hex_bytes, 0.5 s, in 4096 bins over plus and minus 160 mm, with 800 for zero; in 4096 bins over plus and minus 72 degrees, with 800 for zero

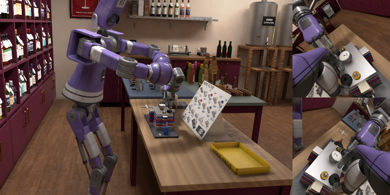R 154 454 1594, 4 100 1, -16 0 99, 39, tips 15 20 124, 24 74 125, 6 74 125, -10 41 66. L 137 466 1718, 0 100 0, -15 0 99, 40, tips 15 -19 124, 24 -74 125, 6 -74 125, -10 -40 66. Base. Camera 618, 1 25 97, 100 -4 0

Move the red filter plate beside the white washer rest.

B458E66DF8036058069788008008008008008008008008008008008006BA7577017F78C0802967800800800800800800800800800800800800800800800
